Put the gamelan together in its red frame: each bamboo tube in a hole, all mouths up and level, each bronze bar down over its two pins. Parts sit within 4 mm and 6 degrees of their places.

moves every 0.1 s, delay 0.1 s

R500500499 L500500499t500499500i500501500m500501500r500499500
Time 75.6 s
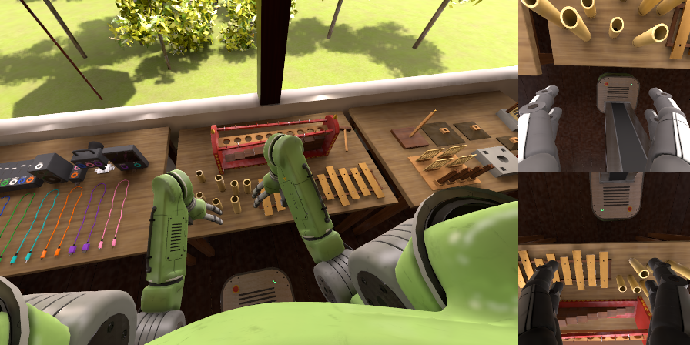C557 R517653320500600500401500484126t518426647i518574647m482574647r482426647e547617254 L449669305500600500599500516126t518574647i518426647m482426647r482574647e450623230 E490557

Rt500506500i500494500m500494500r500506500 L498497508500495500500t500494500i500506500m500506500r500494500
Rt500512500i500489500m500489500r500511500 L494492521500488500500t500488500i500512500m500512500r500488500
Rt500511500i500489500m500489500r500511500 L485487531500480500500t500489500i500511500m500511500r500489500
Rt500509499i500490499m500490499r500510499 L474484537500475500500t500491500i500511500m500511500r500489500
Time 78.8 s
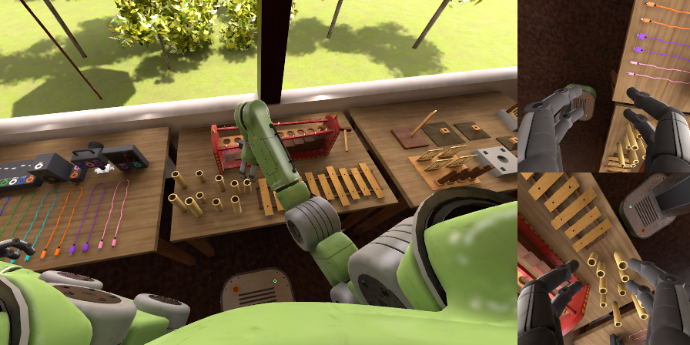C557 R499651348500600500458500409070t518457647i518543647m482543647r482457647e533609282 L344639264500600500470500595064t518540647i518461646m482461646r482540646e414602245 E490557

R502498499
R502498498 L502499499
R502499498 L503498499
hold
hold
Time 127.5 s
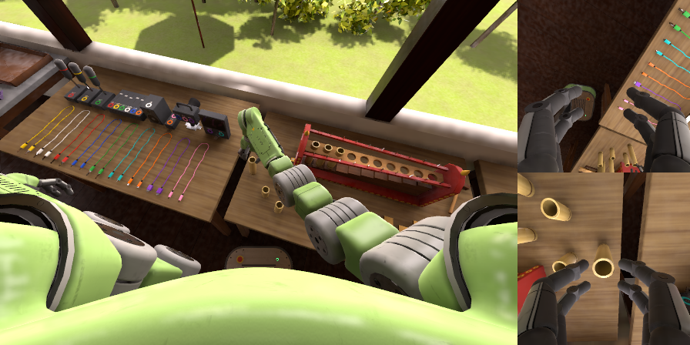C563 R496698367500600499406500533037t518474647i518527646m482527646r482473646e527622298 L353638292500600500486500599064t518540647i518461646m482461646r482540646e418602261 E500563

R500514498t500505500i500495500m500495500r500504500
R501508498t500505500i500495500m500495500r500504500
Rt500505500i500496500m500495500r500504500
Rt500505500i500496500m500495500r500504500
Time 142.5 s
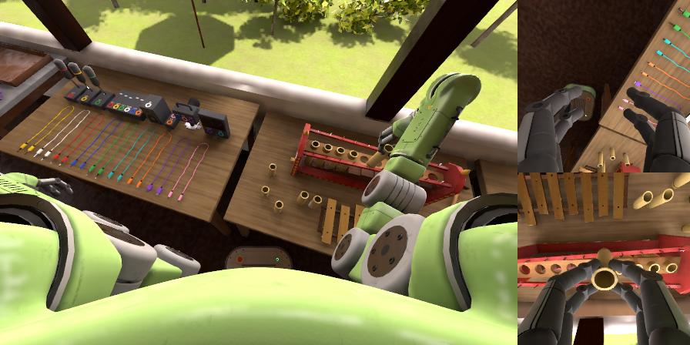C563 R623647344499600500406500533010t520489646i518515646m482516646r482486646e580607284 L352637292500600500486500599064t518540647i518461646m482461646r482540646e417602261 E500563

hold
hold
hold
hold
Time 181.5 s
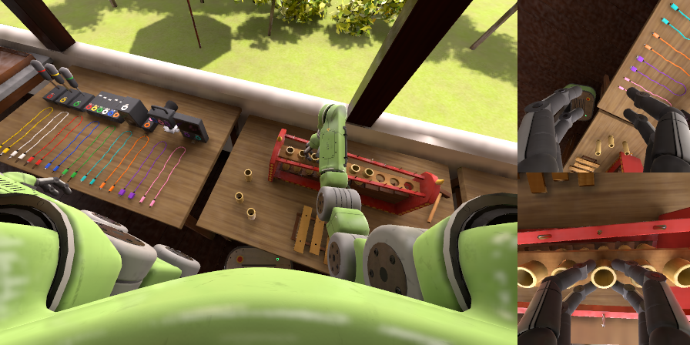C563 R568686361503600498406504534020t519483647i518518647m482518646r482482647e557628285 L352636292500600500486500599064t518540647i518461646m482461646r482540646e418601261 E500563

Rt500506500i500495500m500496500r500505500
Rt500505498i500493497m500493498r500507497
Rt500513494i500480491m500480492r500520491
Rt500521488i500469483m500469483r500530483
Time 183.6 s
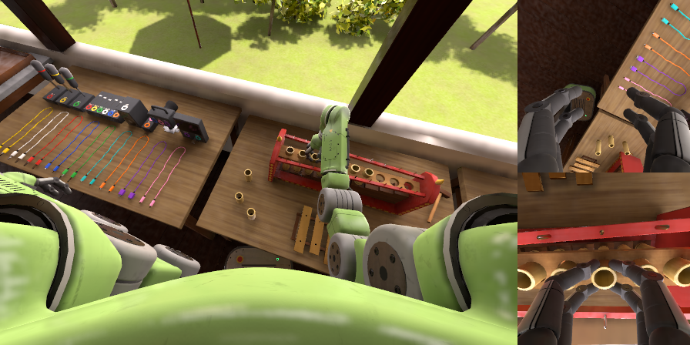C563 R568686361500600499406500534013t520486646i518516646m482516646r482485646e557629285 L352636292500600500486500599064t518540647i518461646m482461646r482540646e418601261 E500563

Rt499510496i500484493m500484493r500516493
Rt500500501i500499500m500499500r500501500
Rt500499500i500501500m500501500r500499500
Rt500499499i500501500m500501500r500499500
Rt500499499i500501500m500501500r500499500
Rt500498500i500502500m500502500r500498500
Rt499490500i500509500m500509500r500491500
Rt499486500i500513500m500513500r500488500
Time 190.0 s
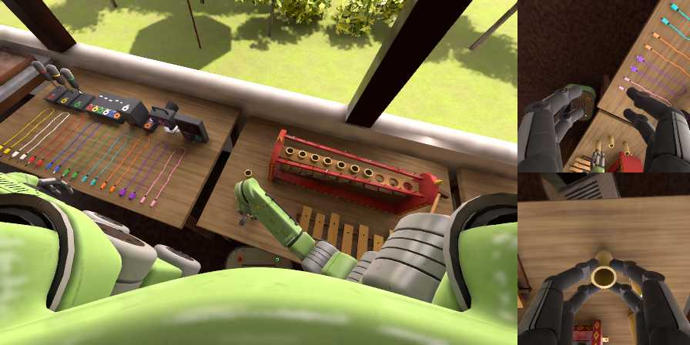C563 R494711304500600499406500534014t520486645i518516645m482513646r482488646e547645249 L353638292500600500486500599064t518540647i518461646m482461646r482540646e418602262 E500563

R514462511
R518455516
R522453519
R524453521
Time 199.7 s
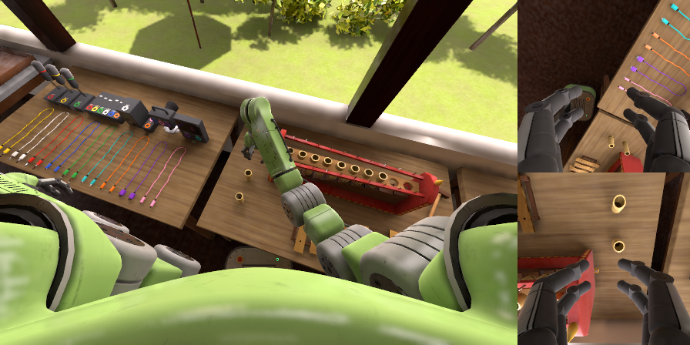C563 R498676354501600499406502535040t519472646i518529647m482528646r482472646e530627287 L353638292500600500486500599064t518540647i518461646m482461646r482540646e419602261 E500563

R483548502
R490551501
R495549500
R499539500
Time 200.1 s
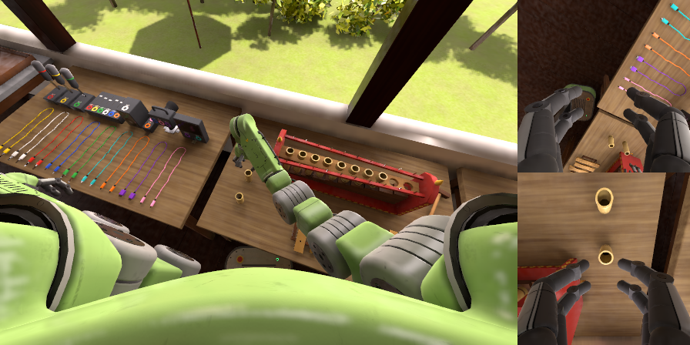C563 R490697355501600498406502534040t519472646i518529647m482528646r482472646e526628289 L353638292500600500486500599064t518540647i518461646m482461646r482540646e419602261 E500563

R501528499
R502515499
hold
hold
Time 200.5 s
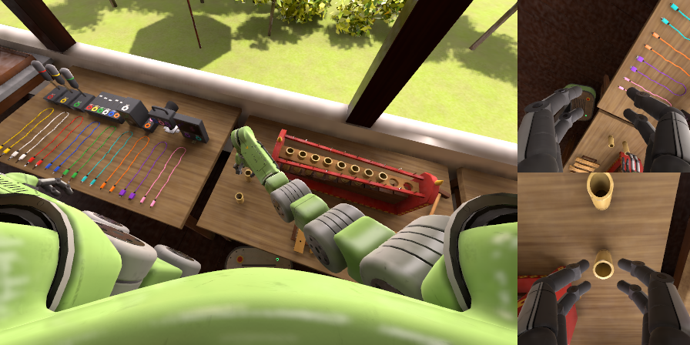C563 R489707355501600499406501535040t519472646i518529647m482528646r482472646e526629289 L353638292500600500486500599064t518540647i518461646m482461646r482540646e419602261 E500563

hold
R502507500t500502500i500497500m500498500r500503500
R502515500t500504500i500494500m500496500r500505500
R502516500t500504500m500496500
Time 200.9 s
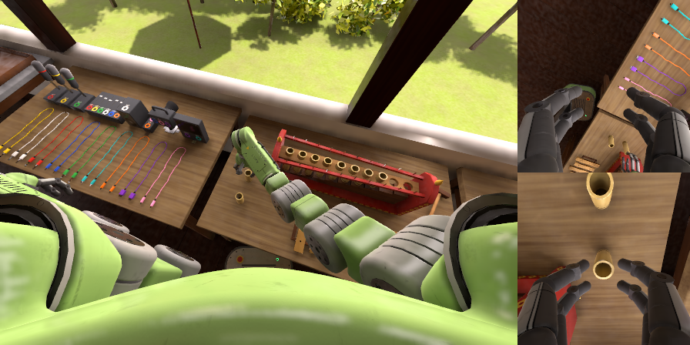C563 R490709355500600499406501534038t519473646i518527647m482527646r482473646e526628290 L353638292500600500486500599064t518540647i518461646m482461646r482540646e418602261 E500563

R501512500t500504500i500494500m500496500r500505500
R502507499t500504500i500494500m500496500r500505500
Rt500504500i500494500m500496500r500505500
Rt500504500i500494499m500496500r500505500
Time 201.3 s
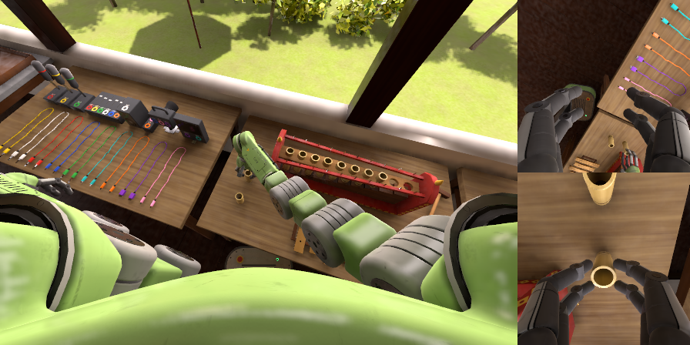C563 R490714356501600499406501535025t519479646i518520647m482522646r482479646e525628291 L353638292500600500486500599064t518540647i518461646m482461646r482540646e419602261 E500563

Rt500504500i500494499m500496500r500505500
Rt500504500i500498500m500496500r500505500
Rt500499500i500501500m500496500r500499500
Rm500496500
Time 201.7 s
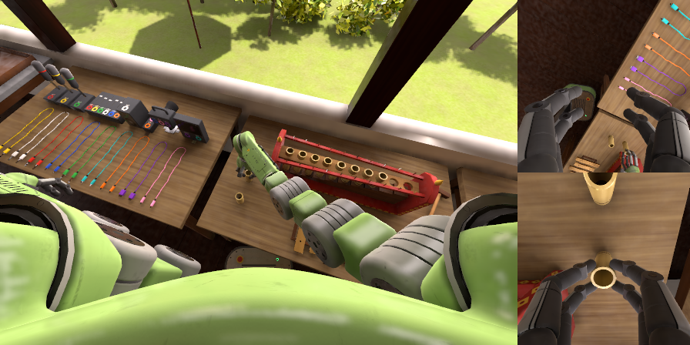C563 R490714356500600499406501535018t519483647i518517647m482518646r482483647e525628291 L353638292500600500486500599064t518540647i518461646m482461646r482540646e418602261 E500563

Rt500504499i500493498m500496499r500507498
Rt500514495i500481492m500484493r500520492
R501497499t500519492i500474488m500478489r500527488
R501485499t500516493r500524489
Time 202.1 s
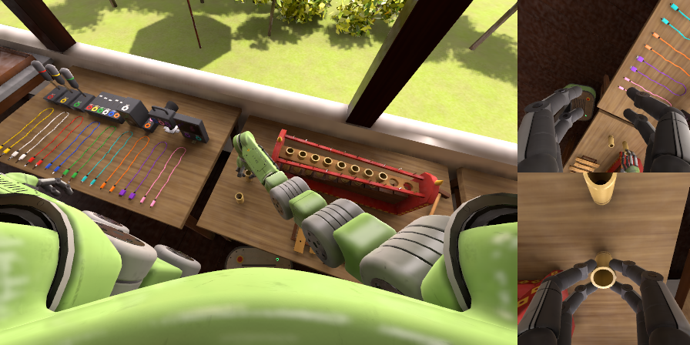C563 R490714355500600499406501534014t519485646i518515646m482515645r482485646e525628291 L353638292500600500486500599064t518540647i518461646m482461646r482540646e419602261 E500563

R501471499m500479490
R503459499t499515493i500474487m500477489r500525488
R505451498t499518492i500471485m500474487r500528486
R507447499t499520491i500468483m500472485r500531484
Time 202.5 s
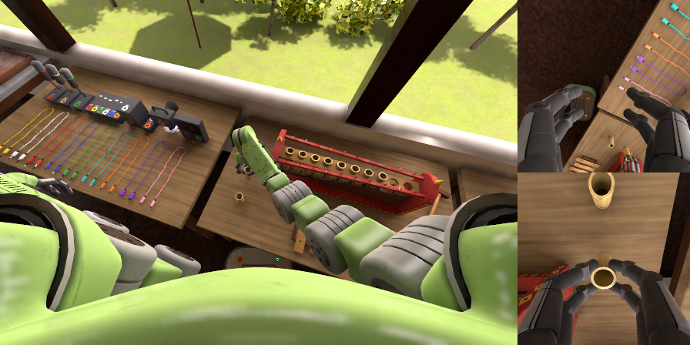C563 R491701355500600500406500534013t519486645i518515646m482514645r482485646e528630287 L353638292500600500486500599064t518540647i518461646m482461646r482540646e419602261 E500563

R510446499t499520490i500468482m500471485r500531483
R513447499r500531483
R516447499
R521449498
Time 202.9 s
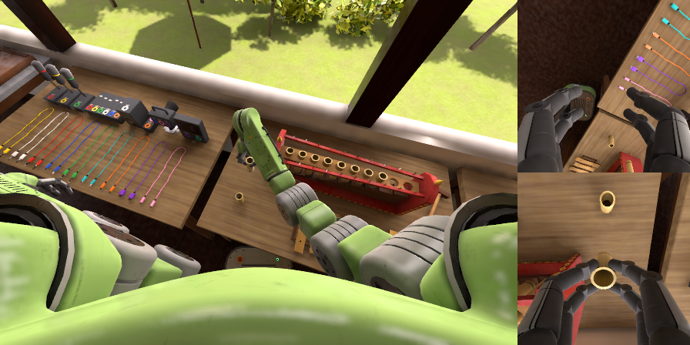C563 R495678355500600500406500534012t519486645i518514646m482514645r482486646e530627287 L353638292500600500486500599064t518540647i518461646m482461646r482540646e418602261 E500563

R526451498
R532456497
R537460497
R543467496
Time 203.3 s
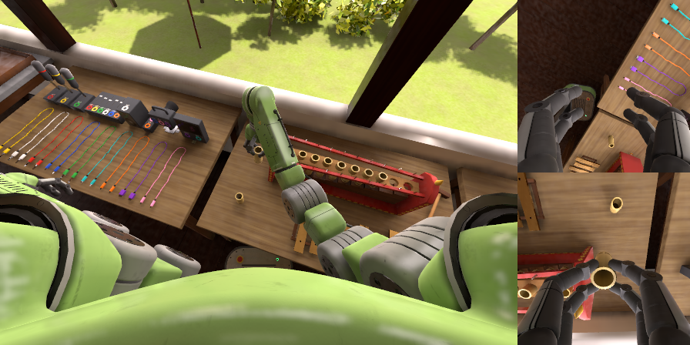C563 R507658354500600500406500535012t519486645i518514646m482514645r482486646e535619286 L353638292500600500486500599064t518540647i518461646m482461646r482540646e418602261 E500563

R548473494
R552481493
R554488493
R555493492
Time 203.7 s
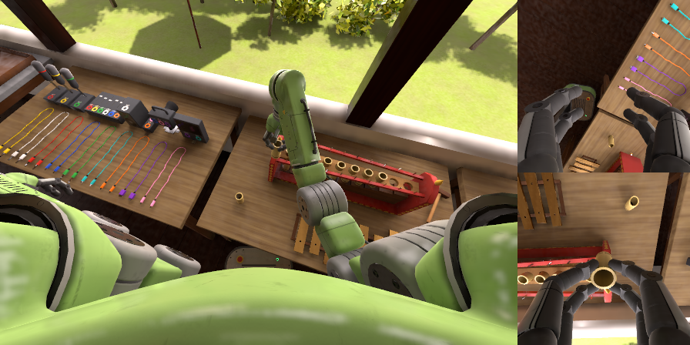C563 R527647352500600500406500534012t519486645i518514646m482514645r482486646e544612281 L353638292500600500486500599064t518540647i518461646m482461646r482540646e418602261 E500563

R556496491
R556499490
R556500490
R555501489
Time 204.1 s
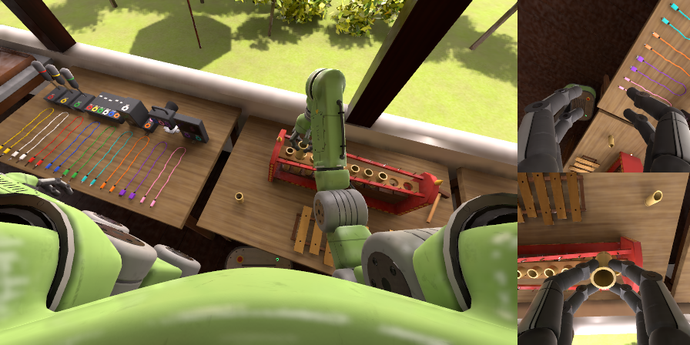C563 R550646348500600500406500535012t519486645i518514646m482514645r482486646e552611276 L352638292500600500486500599064t518540647i518461646m482461646r482540646e418602261 E500563

R554502488
R554502487
R554502487
R554504486e514494493 Le500501500
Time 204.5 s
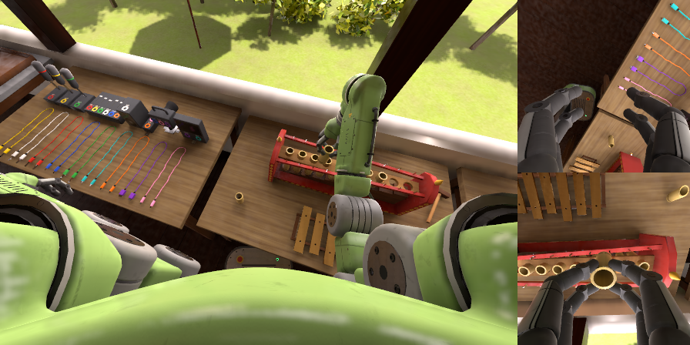C563 R573647343500600500406500534012t519486645i518514646m482514645r482486646e558611272 L352638292500600500486500599064t518540647i518461646m482461646r482540646e418602261 E500563

R553504485
R552504485
R552505484
R553505484
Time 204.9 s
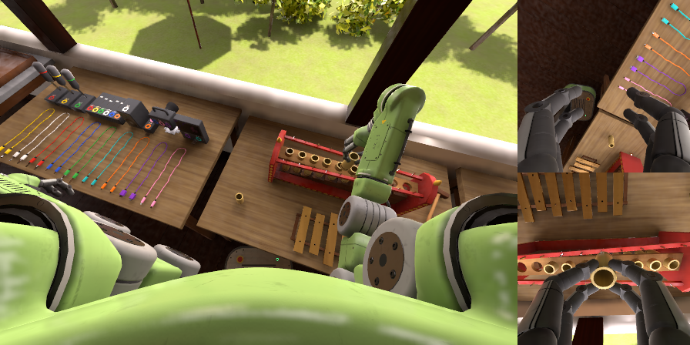C563 R596650336500600499406500534012t519486645i518514646m482514645r482486646e565610271 L352639292500600500486500599064t518540647i518461646m482461646r482540646e418603262 E500563

R552506483
R551506482i501467482m501471485r501531483
R551506481
R551506481i501468482m501471485r501531483
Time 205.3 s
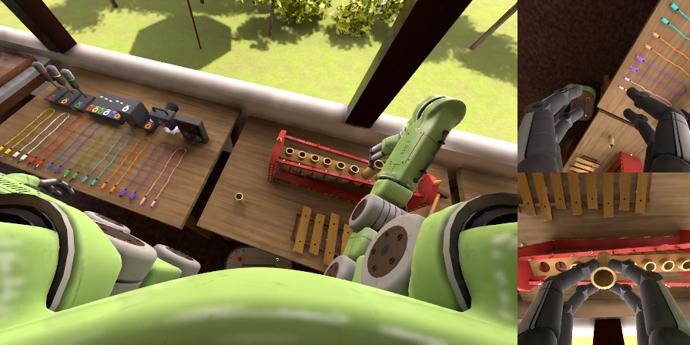C563 R618653329500600499406500534012t519486645i518514646m482514645r482486646e574610271 L352639292500600500486500599064t518540647i518461646m482461646r482540646e418603261 E500563

R550507481
R548507481i501468482m501472485r501531483
R544506482i501468482m501472485r501531483
R534505485i501468482m501472485r501531483
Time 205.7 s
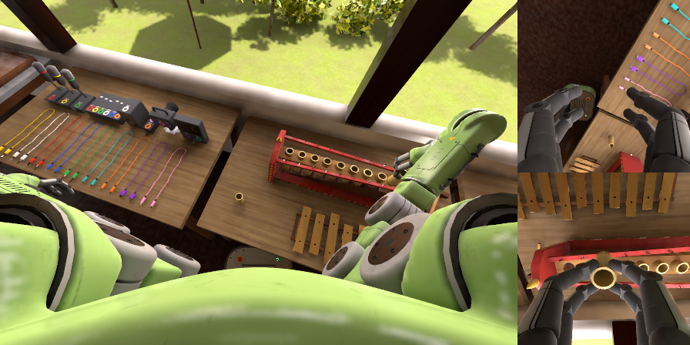C563 R639656320499600499406500534012t519486645i518514646m482514645r482486646e584610272 L352639292500600500486500599064t518540647i518461646m482461646r482540646e417603262 E500563

R523505489i501468482m501472485r501531483
R512503494i501468482m501472485r501531483
Ri501468482m501472485r501531483
Rt498520490i501468482m501472485r501531483
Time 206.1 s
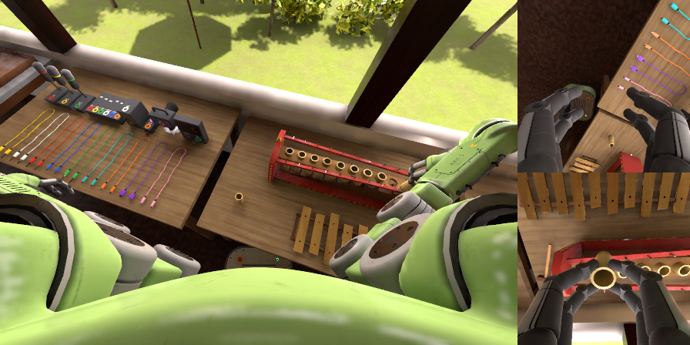C563 R648658317500600499406500534012t519486645i518514646m482514645r482486646e587610272 L352638292500600500486500599064t518540647i518461646m482461646r482540646e417603262 E500563

Ri501468482m501472485r501531483
Ri501468482m501472485r501531483
R500499499i501468482m501471485r501531483
Ri501468482m501471485r501531483
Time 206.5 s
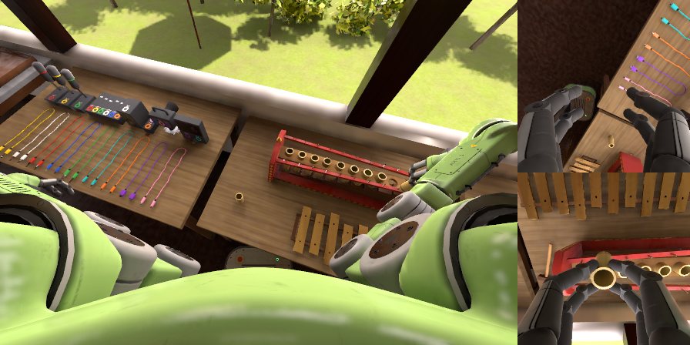C563 R648658317500600499406501534012t519486645i518514646m482514645r482486646e587610272 L352638292500600500486500599064t518540647i518461646m482461646r482540646e417603262 E500563

Ri501468482m501471485r501531483
R499499499i501468482m502471485r502531483
Ri501468482m502471484r502531483
Ri502468482m502471484r502531483
Ri502468482m502471485r502531483
R503498506i502468482m502471485r502531483
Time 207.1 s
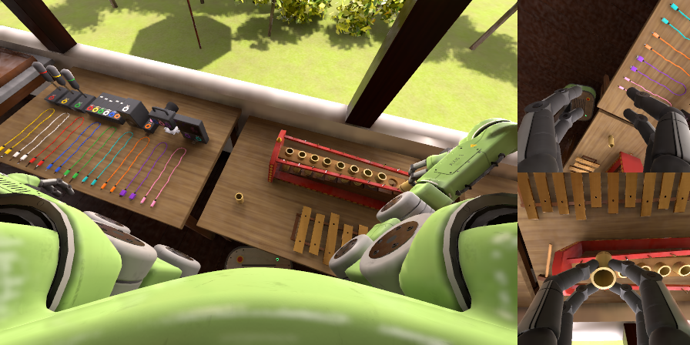C563 R648658317500600499406501535012t519486645i518514646m482514645r482486646e587610272 L352639292500600500486500599064t518540647i518461646m482461646r482540646e418603262 E500563

R507496519i502468481m502471484r502531483
R510504527i502468481m502471484r502531483e513489519 Le500501500
R510519528i502468482m502471485r502531483
R507531521i502468482m502471485r502531483
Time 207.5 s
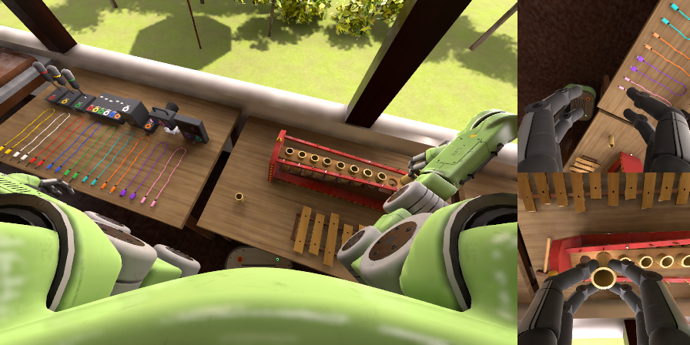C563 R651661327500600499406500534012t519486645i518514646m482514645r482486646e593607279 L352639292500600500486500599064t518540647i518461646m482461646r482540646e417604262 E500563

R504535512i502468482m502471485r502531483
R502531505i502468482m502471485r502531483
R500523500i502468482m502471485r502531483
R499522498i502468482m502471485r502531483
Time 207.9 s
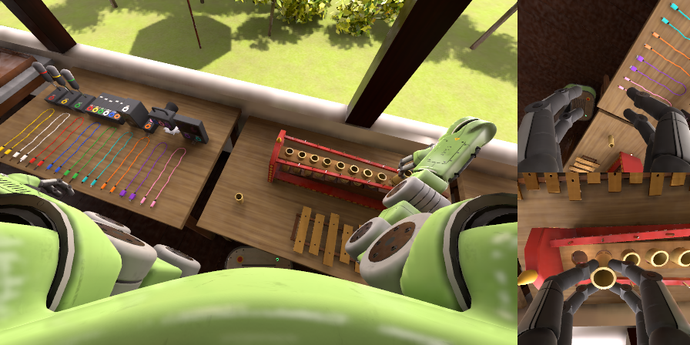C563 R653674331500600499406500534012t519486645i518514646m482514645r482486646e594611281 L352639292500600500486500599064t518540647i518461646m482461646r482540646e417603261 E500563

R499527498i502468481m502471484r502531483
R500530499i502468481m502471484r502531483
R500529500501500500500i502468482m502471485r502531483
R500521499i502468482m502471485r502531483
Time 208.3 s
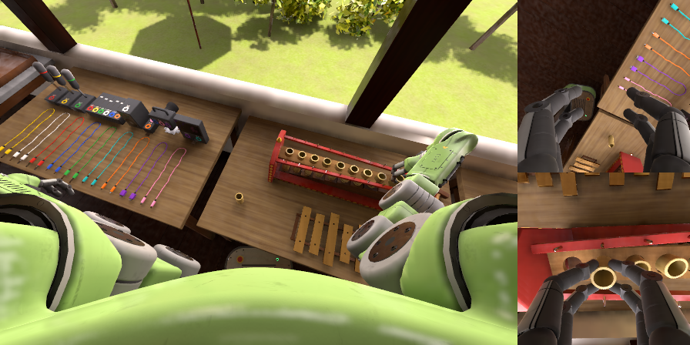C563 R653686331500600499406500534012t519486645i518514646m482514645r482486646e595615281 L352639292500600500486500599064t518540647i518461646m482461646r482540646e417604262 E500563

R499510498i502468482m502471485r502531483
Ri502468481m502471484r502531483
Ri502468481m502471484r502531483
Ri502468481m502471484r502531483
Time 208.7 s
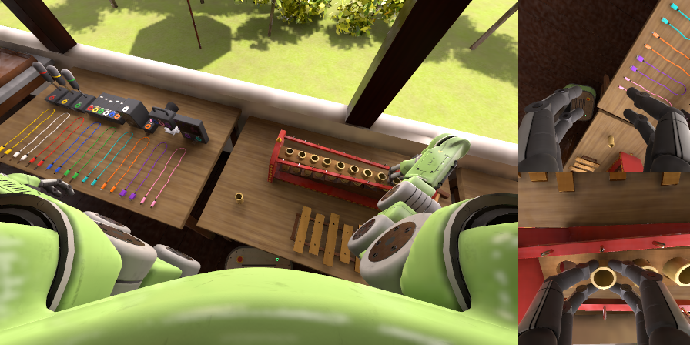C563 R653689331500600500406500535012t519486645i518514646m482514645r482486646e594617281 L352639292500600500486500599064t518540647i518461646m482461646r482540646e417604262 E500563

Ri502468481m502471484r502531483
Ri502468482m502471485r502531483
R500501499i502468482m502471485r502531483
Ri502468481m502471484r502531483
Ri502468481m502471484r502531483
Ri502468481m502471484r502531483
Ri502468482m502471485r502531483
Rt499515493i502475487m502478489r502524488
Rt500505498i501491497m501492497r501509497
Rt500499500i500501500m500501500r500499500
Rt500499500i500501500m500501500r500499500
Rt500499500i500501500m500501500r500499500
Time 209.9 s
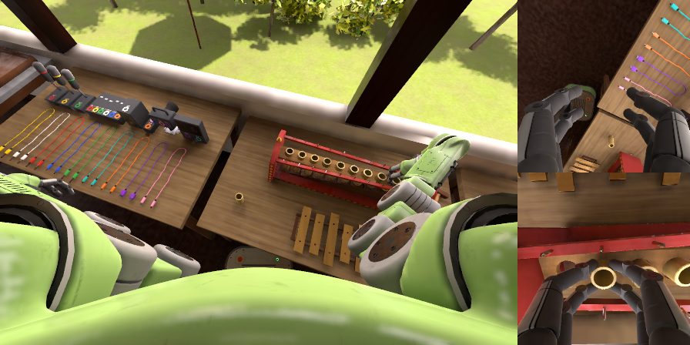C563 R653689331500600500406500534016t519484646i518517646m482516646r482484646e594617281 L352639292500600500486500599064t518540647i518461646m482461646r482540646e418604262 E500563

Rt500498500i500501500m500502500r500499500
R501500499t499494500i500506500m500506500r500494500
Rt499488500i500512500m500512500r500488500
R500499499t499490501
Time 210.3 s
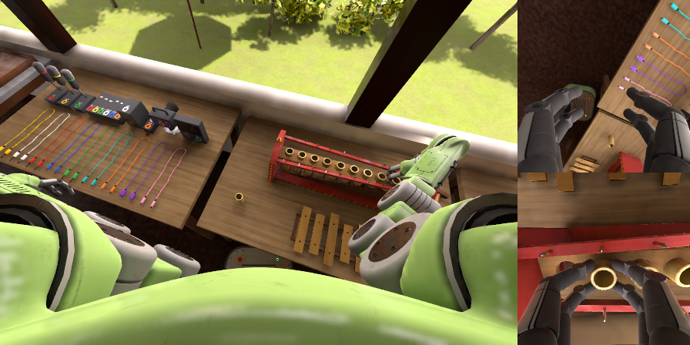C563 R653689330500600500406500534029t519477646i518523646m482522646r482478646e594616281 L352639292500600500486500599064t518540647i518461646m482461646r482540646e417603261 E500563

Rt500495501i500506500m500506501r500494500
Ri500501500
R500498499
R501497499
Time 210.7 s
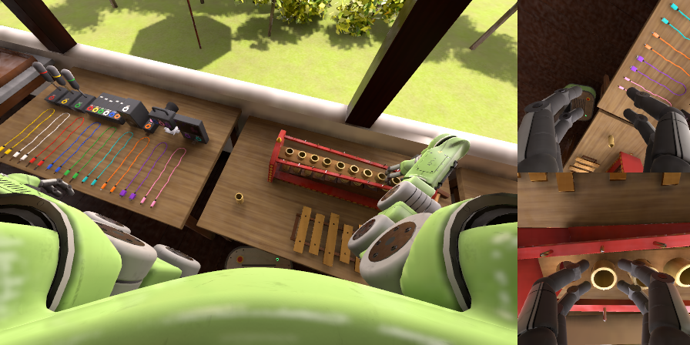C563 R653689330500600500406500534040t519472647i518528646m482528647r482472646e594616281 L352639292500600500486500599064t518540647i518461646m482461646r482540646e417603262 E500563

R501495499
R500491499
R498482499500499500500
R494472501500498500500
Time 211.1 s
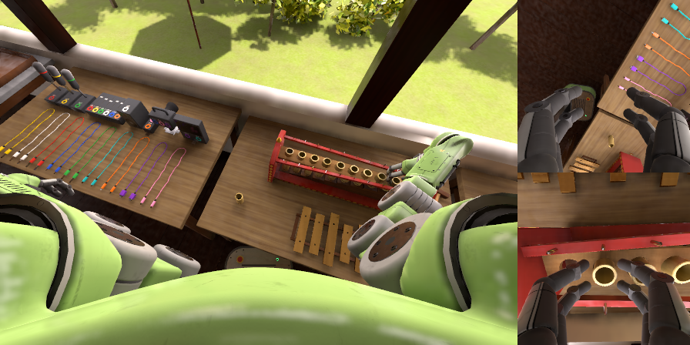C563 R653685330500600500406500534040t519472647i518528646m482528647r482472646e594616281 L352639292500600500486500599064t518540647i518461646m482461646r482540646e417603261 E500563

R481466505500495500500
R467465509500492500500
R456472511500489500500
R450480512499487501500
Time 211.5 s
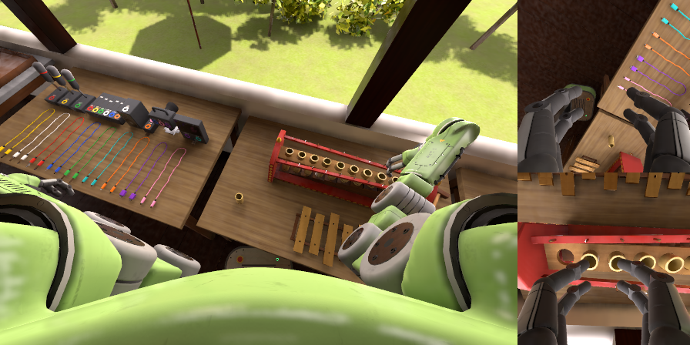C563 R640671334501600500403501523040t519472647i518528646m482528647r482472646e586615279 L352639292499600500486500599064t518540647i518461646m482461646r482540646e417604262 E500563

R447486512499486501500
R447490511500486501500
R446494509500486501500
R445496508499486501500
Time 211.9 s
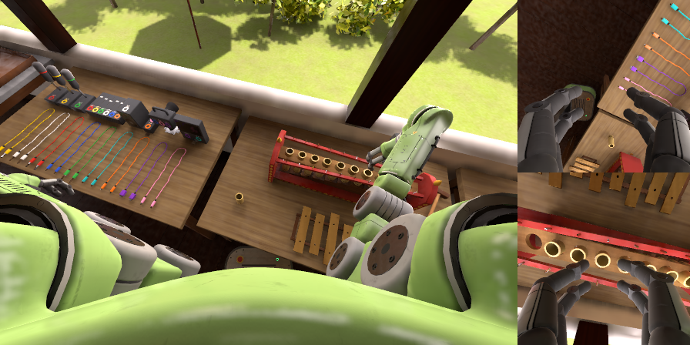C563 R618666340501600500400501503040t519472647i518528646m482528647r482472646e574616277 L352639292500600500486500599064t518540647i518461646m482461646r482540646e418604261 E500563

R445498507499486501500
R445499506500486501500
R445500505500486501500
R445500503500486501500
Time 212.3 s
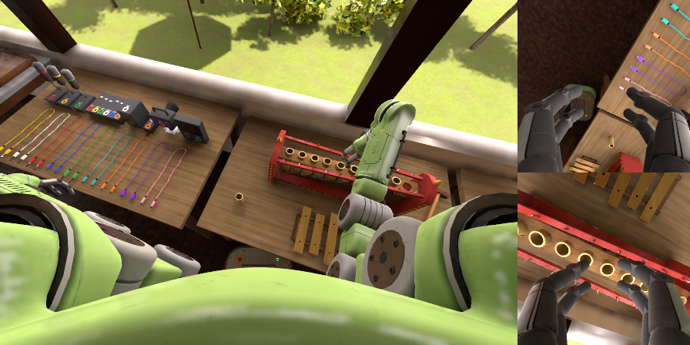C563 R594666343501600500402501482040t519472647i518528646m482528647r482472646e564618274 L352639292500600500486500599064t518540647i518461646m482461646r482540646e418604262 E500563

R445501501500486501500
R445502500500486501500
R446502499500486501500
R446503497500486501500
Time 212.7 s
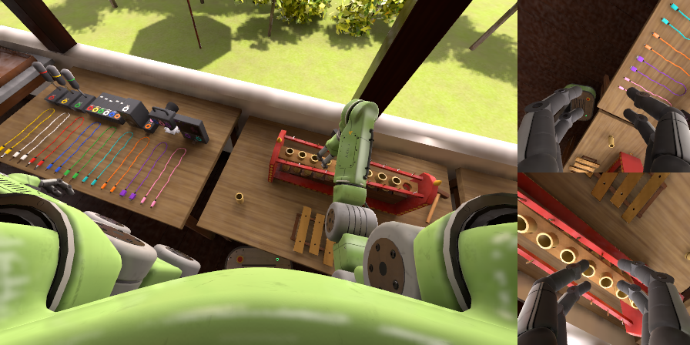C563 R569666344501600500408501461040t519472647i518528646m482528647r482472646e556620270 L352639292500600500486500599064t518540647i518461646m482461646r482540646e418604262 E500563

R446505496500486501500
R446505495500486501500
R447507493500486501500
R447508492500486501500
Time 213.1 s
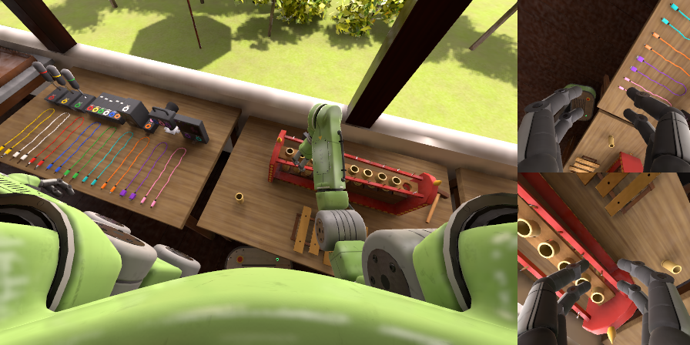C563 R545669343501600500418501442040t519472647i518528646m482528647r482472646e550622267 L352639292500600500486500599064t518540647i518461646m482461646r482540646e418604262 E500563

R448510491500486501500
R448511490500487501500
R449513488500487501500
R450516487500487501500
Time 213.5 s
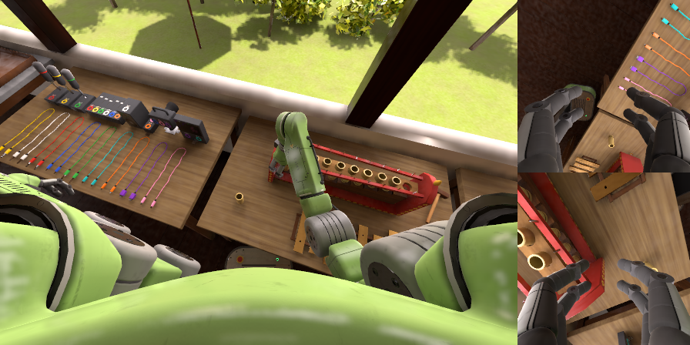C563 R522674339502600500432501427040t519472647i518528646m482528647r482472646e544624267 L352639292500600500486500599064t518540647i518461646m482461646r482540646e418604262 E500563

R452520486500487501500
R454524486500487501500
R456527486500488502500
R458530485500489502500
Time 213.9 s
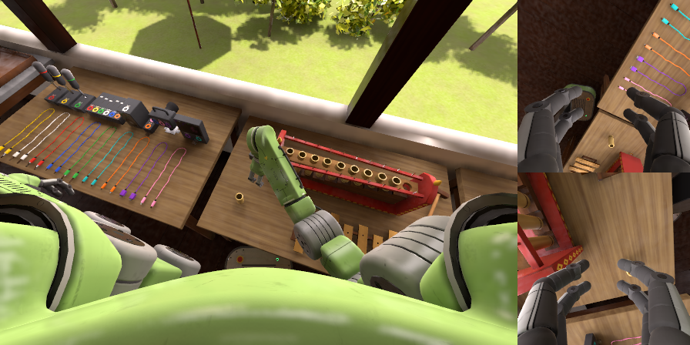C563 R501684334501600500447500415040t519472647i518528646m482528647r482472646e538628267 L353639292500600500486500599064t518540647i518461646m482461646r482540646e418604262 E500563

R460533485500489501500
R462535485500489501500
R466538486501491501500
R472539488501493501500
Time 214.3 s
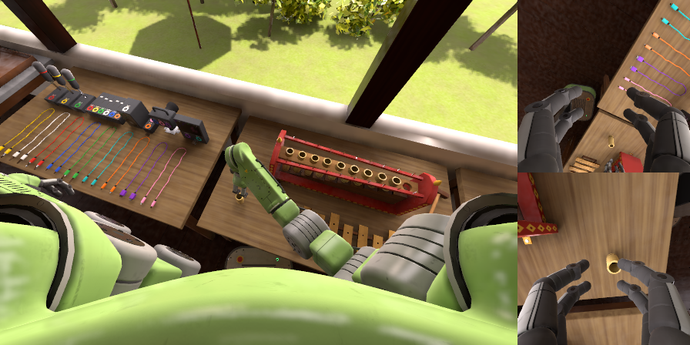C563 R484700328502600500461500408040t519472647i518528646m482528647r482472646e532632268 L353639292500600500486500599064t518540647i518461646m482461646r482540646e418604262 E500563

R482534492500495501500
R492526496500497502500
R499514499
R501504499501500501500
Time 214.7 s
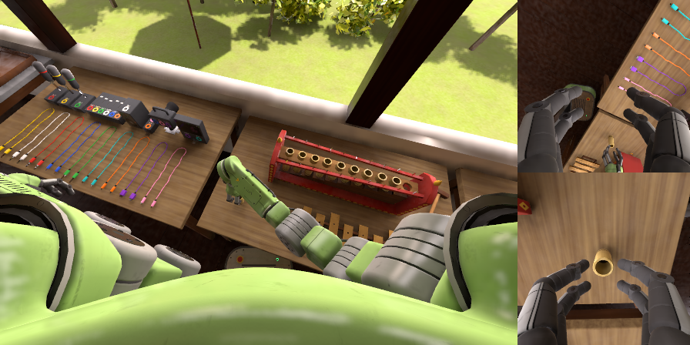C563 R479711325501600499466500406040t519472647i518528646m482528647r482472646e529634269 L353639292500600500486500599064t518540647i518461646m482461646r482540646e419603261 E500563

hold
hold
hold
hold
R501499500
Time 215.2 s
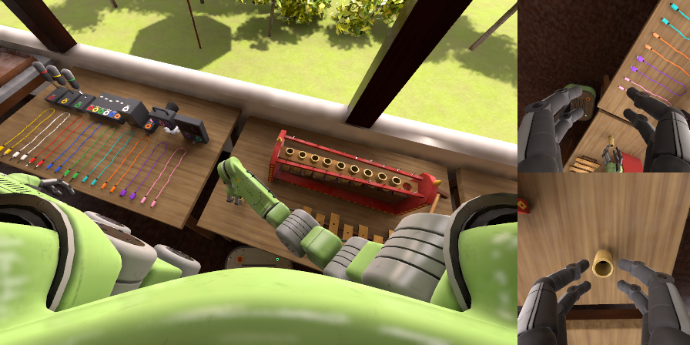C563 R479711326500600500466500406040t519472647i518528646m482528647r482472646e529634269 L353639292500600500486500599064t518540647i518461646m482461646r482540646e418603262 E500563

R502499500
R502499500
hold
hold
R502511499t500503500i500498500m500497500r500502500e499507501
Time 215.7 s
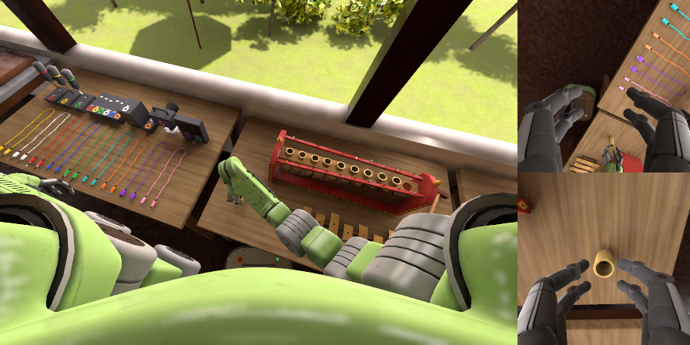C563 R479711326500600500466500406040t519472647i518528646m482528647r482472646e529634269 L353639292500600500486500599064t518540647i518461646m482461646r482540646e418603262 E500563

R502521499t500505500i500496500m500495500r500504500
R502516499t500505500i500496500m500495500r500504500
Rt500505500i500496500m500495500r500504500
Rt500505500i500496500m500495500r500504500
